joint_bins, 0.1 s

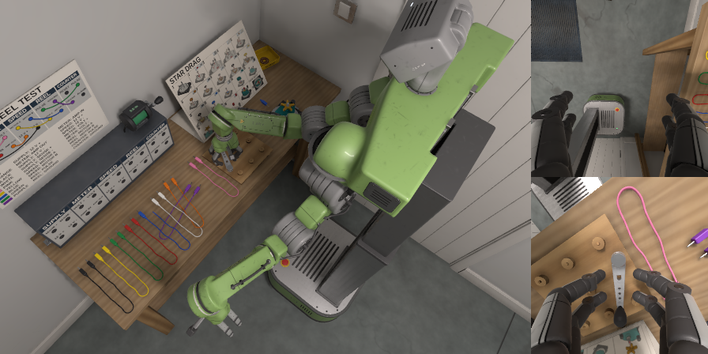R joints -36 29 12 57 138 122 113, 508 113 61, 0 0 -100, 49 87 0, 38, tips 18 -27 147, 18 27 147, -18 27 147, -18 -27 147. L joints 80 -20 65 72 111 159 -149, 151 567 152, 1 -1 -100, 100 0 1, 126, tips 18 74 147, 18 -74 147, -18 -74 147, -18 74 147. Torso joints 787. Base. Camera -26 639 1309, 26 -39 -88, -79 -62 4

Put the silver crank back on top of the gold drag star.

128 128 128 128 128 128 128 77 128 128 128 128 128 128 128 128 128 128 128 128 128 128 128 128 128 128 128 255 128 128 128 128 128 128 128 128 128 128 128 128 128 128 128 128
